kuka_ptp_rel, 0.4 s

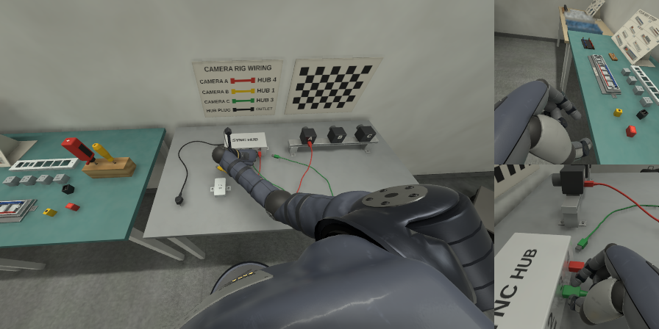R joints 30 0 -18 60 -44 -96 149, 602 -301 44, 52 -36 -78, -54 -84 3, 0, tips 11 39 123, 16 62 125, 7 45 63, -10 43 56, -22 42 51. L joints 3 116 -50 128 -6 -46 -167, 427 520 255, 71 -19 -68, -26 -97 0, 16, tips 15 -25 124, 15 -69 126, 6 -43 74, -10 -41 66, -21 -39 60. Torso joints 840. Base. Head -27 53. Camera 114 -33 694, 53 -28 -80, -46 -89 0

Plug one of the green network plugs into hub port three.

R: PTP_REL {A1 -1.29, A2 0.03, A3 -0.19, A4 2.34, A5 -0.33, A6 -0.99, A7 -0.45}
L: PTP_REL {A1 0.31, A2 0.19, A3 -0.58, A4 0.10, A5 -0.51, A6 0.09, A7 0.49}
L: GRIP(15.6)
